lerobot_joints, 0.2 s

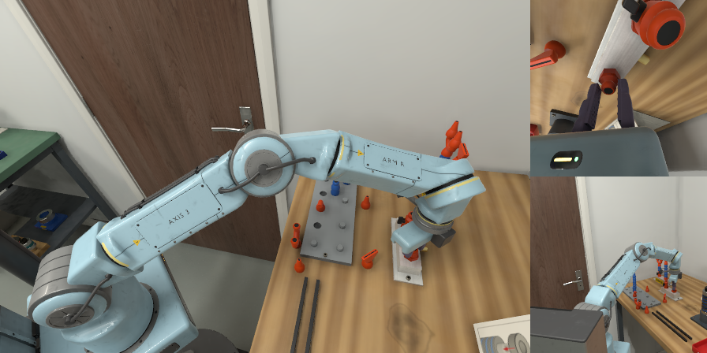R joints 13 64 -31 53 -127 -82 -97, 676 -297 70, -1 -1 -100, 99 -15 -1, 26. Torso joints 586. Camera 263 -406 633, 35 64 -69, 81 -57 -12
{"j1.pos": 13.5, "j2.pos": 63.9, "j3.pos": -31.4, "j4.pos": 53.4, "j5.pos": -127.1, "j6.pos": -82.1, "j7.pos": -97.4, "grip.pos": 36, "t1.pos": 585.6}

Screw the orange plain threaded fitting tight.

{"j1.pos": 14.7, "j2.pos": 62.5, "j3.pos": -26.2, "j4.pos": 54.4, "j5.pos": -132.9, "j6.pos": -80.4, "j7.pos": -120.4, "grip.pos": 36, "t1.pos": 584.8}
